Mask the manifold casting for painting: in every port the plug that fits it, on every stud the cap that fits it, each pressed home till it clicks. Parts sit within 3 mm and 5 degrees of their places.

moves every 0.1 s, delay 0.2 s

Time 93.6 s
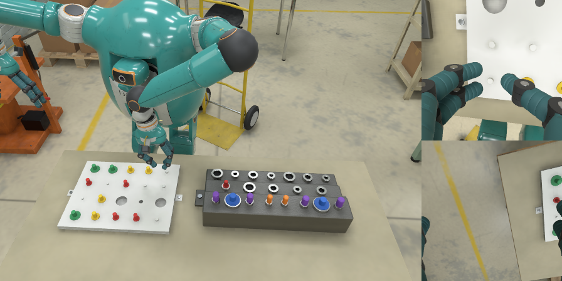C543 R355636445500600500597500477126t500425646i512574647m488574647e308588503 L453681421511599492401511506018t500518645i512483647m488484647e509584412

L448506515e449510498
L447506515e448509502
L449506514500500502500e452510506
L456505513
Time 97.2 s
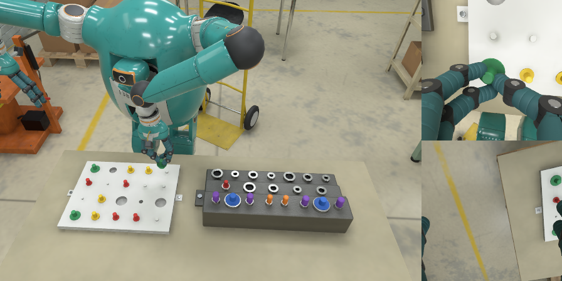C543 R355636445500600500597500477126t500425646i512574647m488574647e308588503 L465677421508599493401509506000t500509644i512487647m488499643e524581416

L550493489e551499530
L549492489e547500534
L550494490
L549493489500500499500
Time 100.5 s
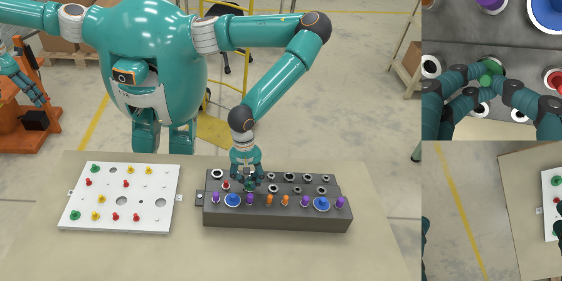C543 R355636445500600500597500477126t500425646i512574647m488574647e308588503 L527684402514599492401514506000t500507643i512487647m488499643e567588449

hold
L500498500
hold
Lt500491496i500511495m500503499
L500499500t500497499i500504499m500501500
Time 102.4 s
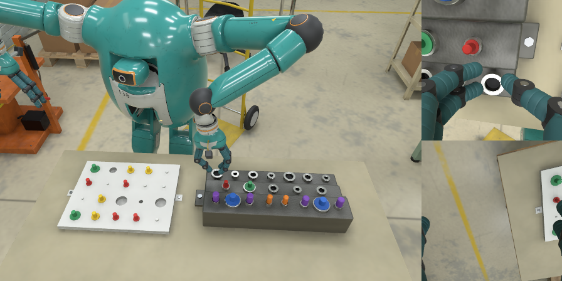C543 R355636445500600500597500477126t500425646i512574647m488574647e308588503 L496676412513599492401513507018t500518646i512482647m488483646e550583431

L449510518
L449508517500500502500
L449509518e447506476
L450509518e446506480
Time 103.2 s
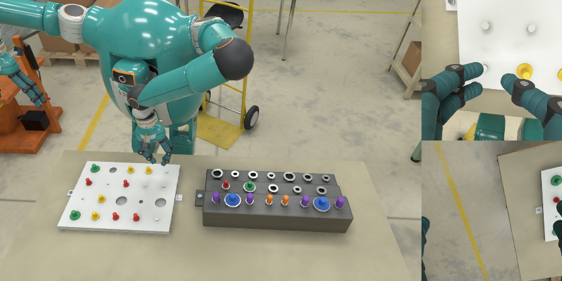C543 R355636445500600500597500477126t500425646i512574647m488574647e308588503 L452684428510599493401510506018t500518646i512483647m488483646e505588410

L494501502
hold
hold
L502509500
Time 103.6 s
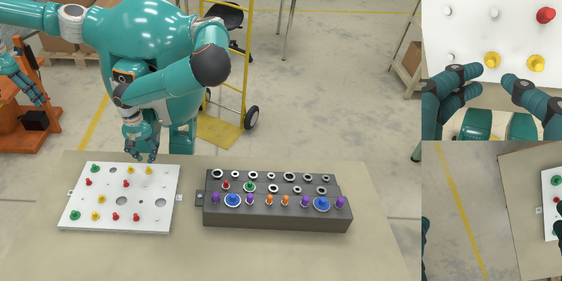C543 R355636445500600500597500477126t500425646i512574647m488574647e308588503 L445685430509599493401509506018t500518646i512483647m488483646e500590409

L503518499
L502521499
L500517500t500496500i500504500m500504500
L500513501t500495500i500505500m500505500
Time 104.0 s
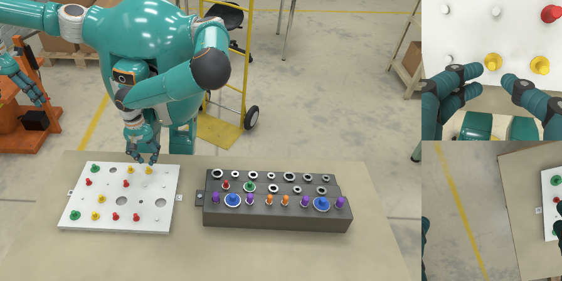C543 R355636445500600500597500477126t500425646i512574647m488574647e308588503 L446690430509599494401509506018t500518646i512483647m488483646e499594408

L500509500t500495500i500505500
Lt500495500i500505500m500505500
Lt500495500i500505500m500505500
L500500500t500499500i500501500m500505500
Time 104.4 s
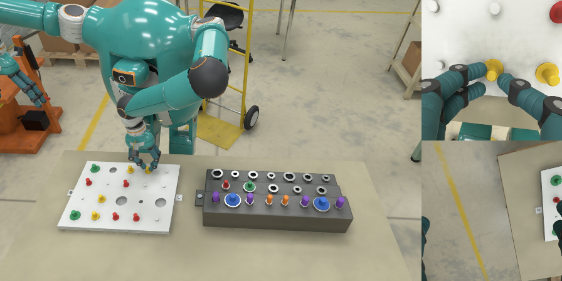C543 R355636445500600500597500477126t500425646i512574647m488574647e308588503 L446695430509599494401509506008t500513646i512488647m488488647e498598408

Lt500500499m500505500
L500500500t500498499i500503499m500501500
L500497500t500492497i500508497m500503498
L500493499t500486494i500512495m500507496e500491502
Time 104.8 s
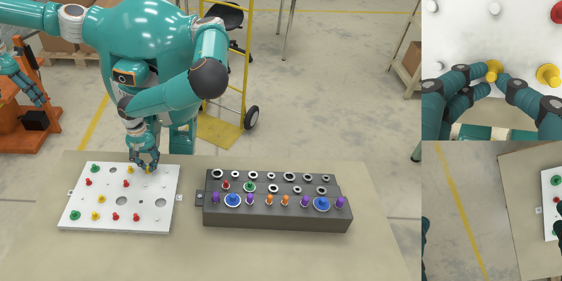C543 R355636445500600500597500477126t500425646i512574647m488574647e308588503 L446695430509599493401509506005t500512646i512488647m488493647e498598408

L501486499t500484493i500514494m500509495
L505480498i500515494
L521478492t500488494i500516493m500504498
L538478485
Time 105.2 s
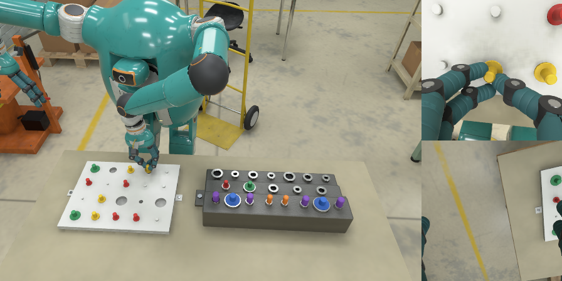C543 R355636445500600500597500477126t500425646i512574647m488574647e308588503 L446691430509599493401509506000t500508645i512488647m488499643e500592409

L548481483
L550485483e557485519
L551487483e556487525
L551486484
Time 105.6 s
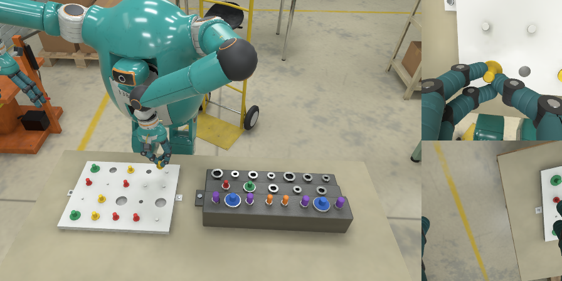C543 R355636445500600500597500477126t500425646i512574647m488574647e308588503 L463682423508599493401509506000t500508645i512488648m488499643e524585415

L552485484
L553488486
L552487485
L552488486
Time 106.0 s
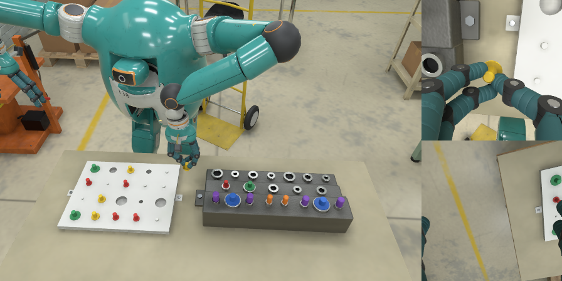C543 R355636445500600500597500477126t500425646i512574647m488574647e308588503 L486676416508599493401508507000t500508644i512488648m488499643e549583430

L553492488
L554497489
L555499489500500499500
L555500490
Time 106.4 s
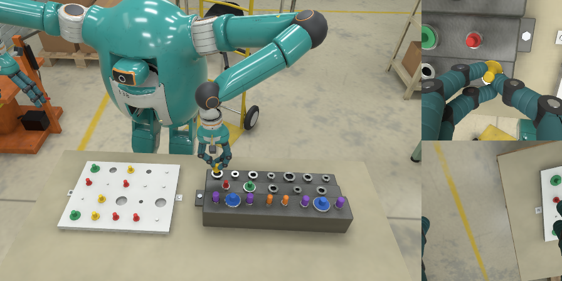C543 R355636445500600500597500477126t500425646i512574647m488574647e308588503 L509672410508599493401508506000t500508644i512488648m488499643e566586450

L555500492
L553500493
L546500494t500489495i500517492
L537500495500500499500e506506517
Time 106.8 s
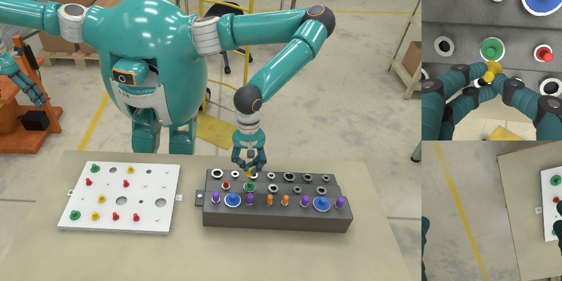C543 R355636445500600500597500477126t500425646i512574647m488574647e308588503 L533672406508599493401508506000t500508644i512488648m488499643e574589465

L521500498
L506500499
hold
hold
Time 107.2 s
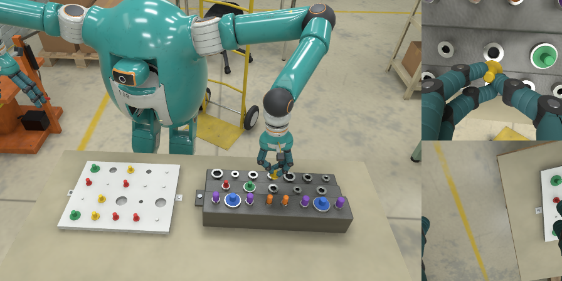C543 R355636445500600500597500477126t500425646i512574647m488574647e308588503 L546672404508599493401509506000t500508645i512488647m488499643e576590470

L500511496499500499500
L500521492498500498500
L500520493
L500514497
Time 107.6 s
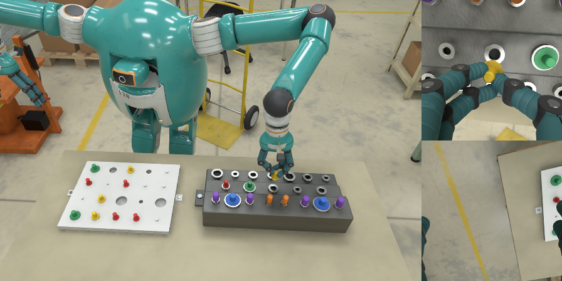C543 R355636445500600500597500477126t500425646i512574647m488574647e308588503 L546675403510599492401510506000t500508645i512488647m488499643e575590466

L500510500
L500509501
L500508500
L500508500
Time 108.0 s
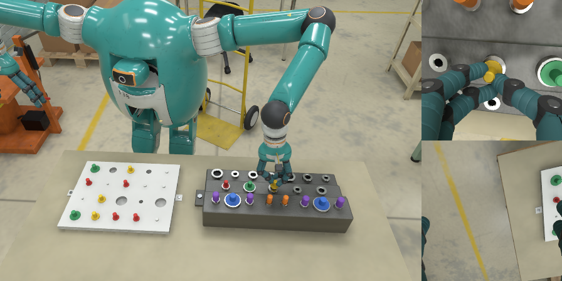C543 R355636445500600500597500477126t500425646i512574647m488574647e308588503 L546681401510599492401511506000t500508645i512488647m488499643e574590464

L500508500
L500509501
L501509500
Lt500491496
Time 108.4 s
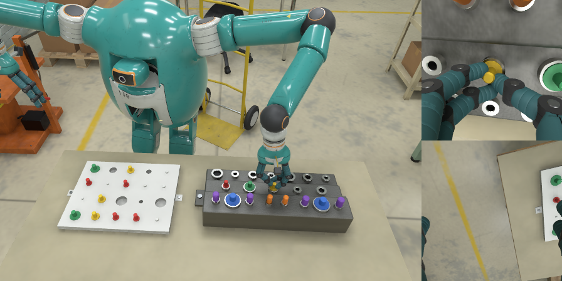C543 R355636445500600499597500477126t500425646i512574647m488574647e308588503 L545684402510599491401511506000t500508644i512488647m488499643e573590462

hold
Lt500488495i500515495
L501506500
L501501500
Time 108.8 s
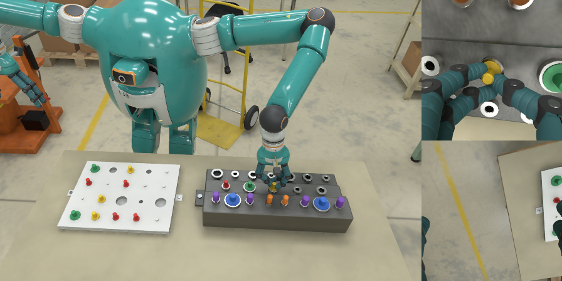C543 R355636445500600500597500477126t500425646i512574647m488574647e308588503 L545684402510599491401511506000t500507644i512487647m488499643e573590462

L501497500
hold
L501498499
hold
hold
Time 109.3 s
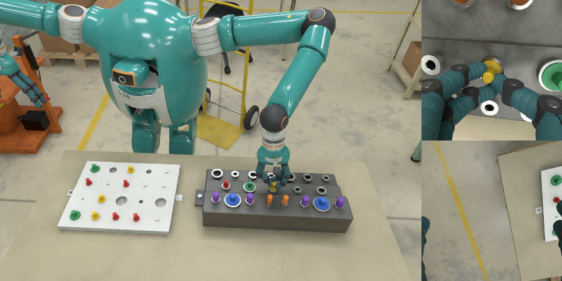C543 R355636445500600500597500477126t500425646i512574647m488574647e308588503 L545683402510599491401511506000t500507644i512487648m488499643e574590463

L500500500t500491495i500512495m500502499
Lt500497499i500504499m500501500
L500499500t500501500i500499500m500499500
L500497500t500502500i500498500m500498500
L500491500t500503500i500497500m500496500
L498484499t500499500i500501500m500499500
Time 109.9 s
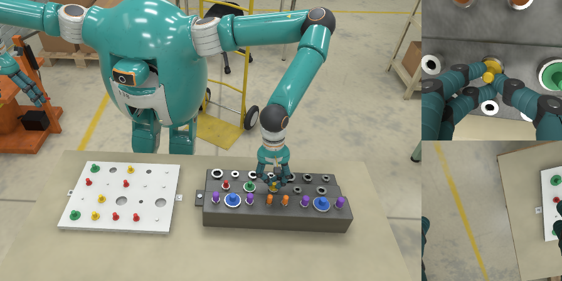C543 R355636445500600500597500477126t500425646i512574647m488574647e308588503 L545683402510599492401511506000t500509645i512486648m488499643e574590463

L488480498t500504500i500496500m500495501
L476480495t500507500i500497499m500490502
L462483492m500489502
L453486491i500500499m500492502
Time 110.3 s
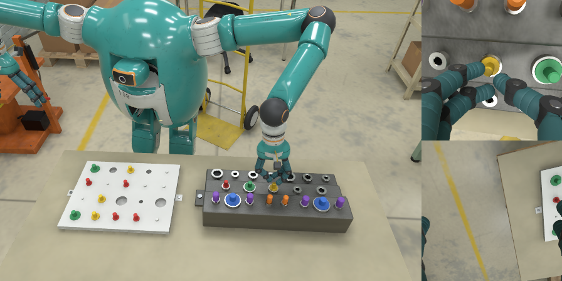C543 R355636445500600500597500477126t500425646i512574647m488574647e308588503 L542676401510599491401511506006t500512645i512484648m488494644e573589463

L449487490m500495501
L449489490500500501500m500497501e476489463
L449492490
L448494490
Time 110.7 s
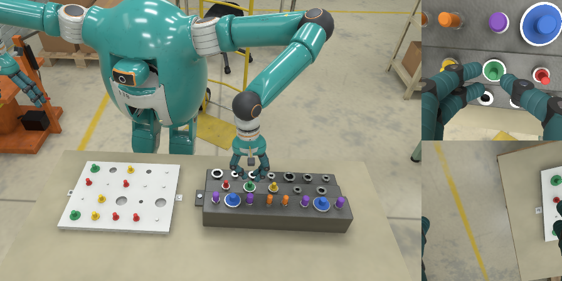C543 R355636445500600500597500477126t500425646i512574647m488574647e308588503 L521670397510599492401511506017t500517645i512483647m488485646e566586448

L447499490t500501500
L447501489501500501500
L449507490
L450513491e458501467
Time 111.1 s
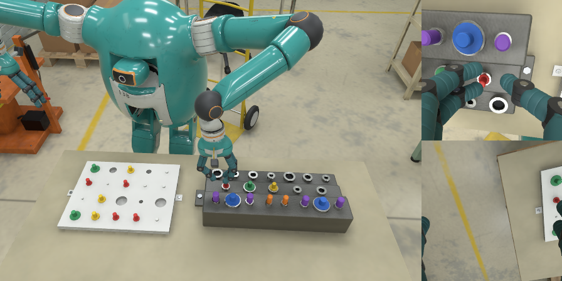C543 R355636445500600500597500477126t500425646i512574647m488574647e308588503 L499668393510599492401511506018t500518645i512483647m488484646e551583431

L449516491e455503469
L450517491e454507472
L450518491
L451517490
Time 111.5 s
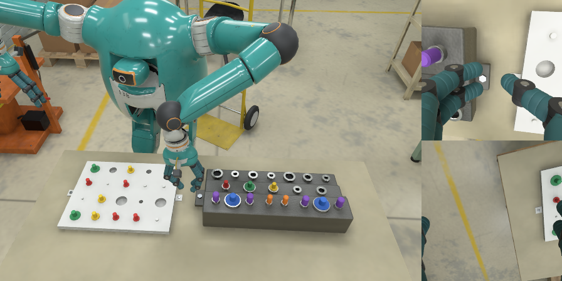C543 R355636445499600500597500477126t500425646i512574647m488574647e308588503 L476673389510599493401510506018t500518645i512483647m488484646e531585418

L452517491
L452517491
L458515492
L467512494500500501500
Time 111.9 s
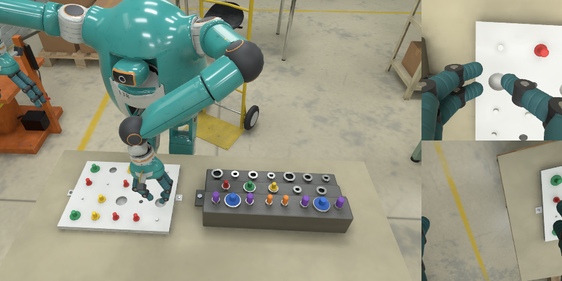C543 R355636445499600500597500477126t500425646i512574647m488574647e308588503 L454681386510599493401510506018t500518645i512483647m488484646e510592410

L482507497
hold
hold
hold
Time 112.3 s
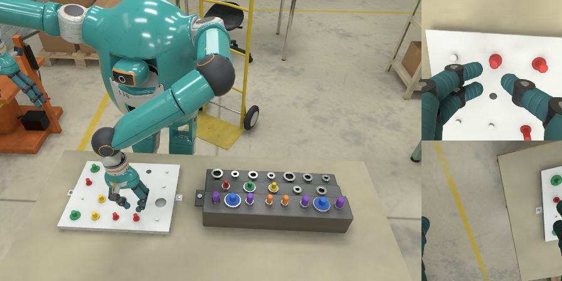C543 R355636445500600500597500477126t500425646i512574647m488574647e308588503 L443685384509599494401510506018t500518645i512483647m488484646e502596408

L500509500
L499518500
L500521501e494509499
L500517500t500497500i500505499m500503500
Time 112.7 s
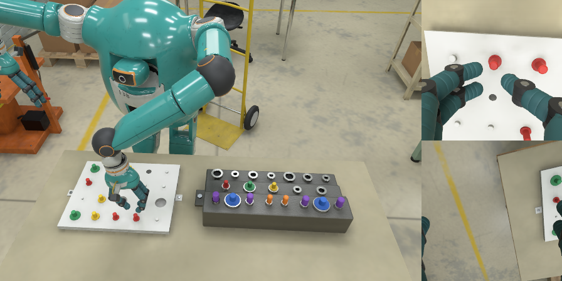C543 R355636445500600500597500477126t500425646i512574647m488574647e308588503 L443688384509599493401509506018t500518645i512483647m488484646e501598408

L500512500t500496500i500506499m500504500
L501510501m500504500
L500505500t500496500i500505500m500504500
Lt500496500m500504500
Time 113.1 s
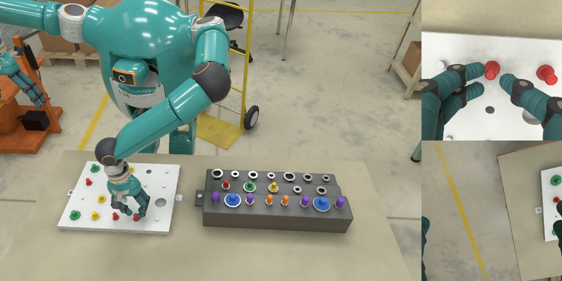C543 R355636445500600500597500477126t500425646i512574647m488574647e308588503 L443695384509599493401509506012t500515645i512487646m488486646e500601408

Lt500496500i500504500m500504500
Lt500501500i500499500m500504500
Lm500505500
L500497500m500505500
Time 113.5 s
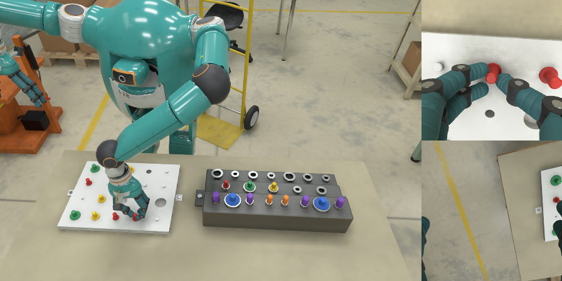C543 R355636445500600500597500477126t500425646i512574647m488574647e308588503 L443695384509599493401509506005t500512645i512489647m488491646e500601407

L500492500t500495498i500505498m500502499
L501485500t500489496i500509497m500504497
L505480501t500486495i500512496m500506496
L520474503t500489495
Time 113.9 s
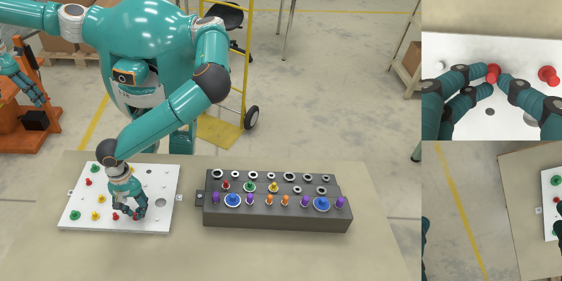C543 R355636445500600500597500477126t500425646i512574647m488574647e308588503 L443693384509599493401509506003t500512645i512489646m488495646e501599408

L536471505i500514495
L546472507t500491496i500515494m500503499
L549475508t500490495i500516493m500504498
L549477508
